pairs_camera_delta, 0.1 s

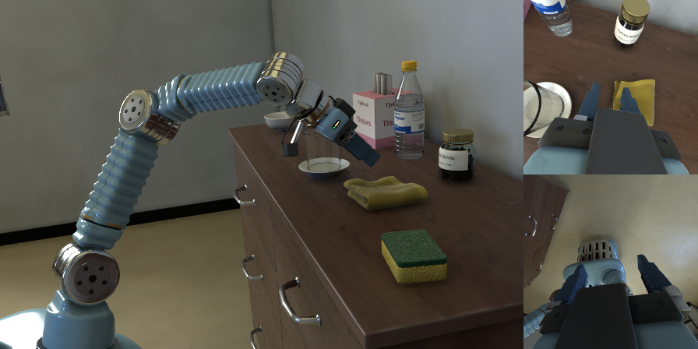R -307 115 469, 9 95 31, -55 30 -78, 94. L 197 -38 984, 73 57 36, 24 28 -93, 41. Camera 354, -9 -95 -30

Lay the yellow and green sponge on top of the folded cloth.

R: position x=+0 y=+0 z=+0 rotation rx=+0.0 ry=+0.0 rz=-0.1 | L: position x=-1 y=-6 z=+1 rotation rx=+0.1 ry=+0.0 rz=+0.0
